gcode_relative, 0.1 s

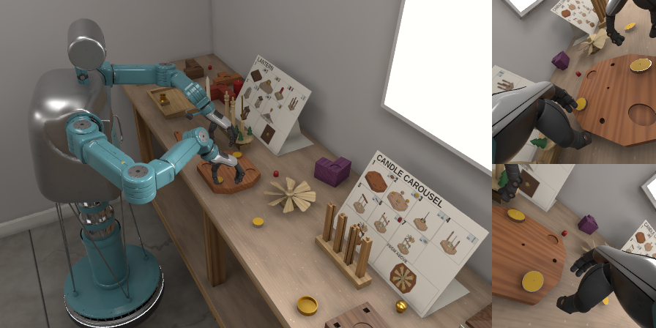R 520 -279 78, -2 0 -100, 100 -5 -2, 56, tips 15 11 124, 21 82 126, 4 82 125. L 547 -46 87, 0 0 -100, -91 42 0, 56, tips 15 -11 124, 21 -82 125, 4 -82 125. Base. Camera 298 -1543 1084, 18 79 -59, 97 -22 0

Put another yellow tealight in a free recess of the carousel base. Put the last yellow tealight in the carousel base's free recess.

T1 G91 G1 X7.6 Y-20.8 Z-1.9 A-0.3 B0.1 C-2.9 S55.8
T2 G91 G1 X-9.7 Y17.2 Z-4.4 A0.0 B0.0 C0.0 S55.8
